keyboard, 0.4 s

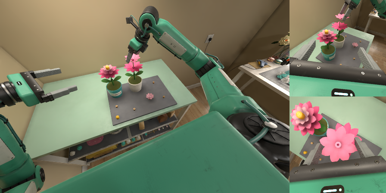R -69 302 526, -42 88 21, 48 2 88, 83. L -305 251 277, 59 29 75, 75 14 -65, 110. Camera 1400, 0 79 61, 100 0 0

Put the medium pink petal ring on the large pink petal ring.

R> a1 f8 w14 x6
